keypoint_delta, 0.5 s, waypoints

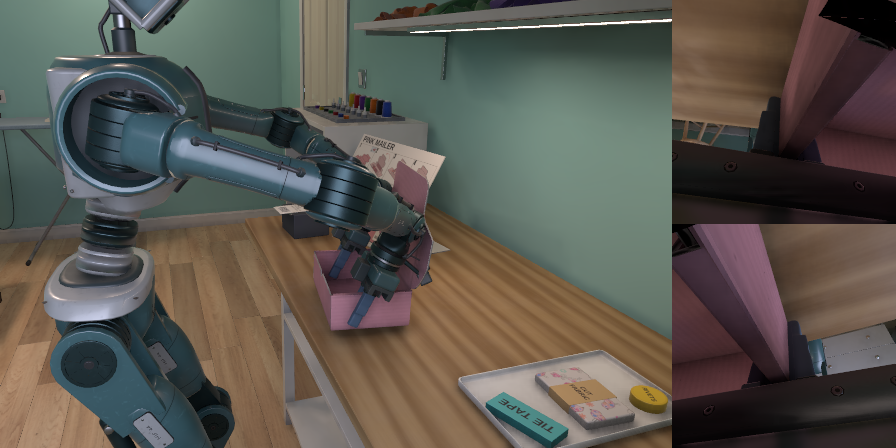R 39 494 936, -43 90 -7, 19 1 -98, 9. L 0 493 1163, -44 89 -8, 16 -1 -99, 9. Base. Camera 530, 0 31 95, 100 -1 0

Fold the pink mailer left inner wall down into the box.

R500500500501501496500501505 L501501500498499505499499496 B522479605
